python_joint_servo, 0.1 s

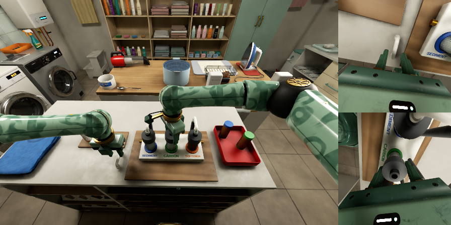R joints 90 12 -101 91 114 -93 169, 436 -8 134, 0 0 -100, 88 48 0, 56. L joints 82 53 -105 117 97 -86 92, 382 233 76, 1 0 -100, -1 -100 0, 35. Torso joints 410. Base. Head 0 45. Camera 124 0 589, 71 1 -71, 1 -100 0
right.servo_j([1.575, 0.211, -1.766, 1.584, 1.991, -1.631, 2.946])
right.gripper.move(0.056)
left.servo_j([1.437, 0.924, -1.824, 2.036, 1.690, -1.496, 1.604])
left.gripper.move(0.035)
torso.move(0.410)
base.move(0.000, 0.000, 0.000)
head.move(0.007, 0.786)

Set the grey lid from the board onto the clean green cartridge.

right.servo_j([1.610, 0.203, -1.813, 1.582, 1.997, -1.577, 3.014])
right.gripper.move(0.046)
left.servo_j([1.434, 0.922, -1.824, 2.031, 1.689, -1.493, 1.600])
torso.move(0.411)
head.move(0.005, 0.786)
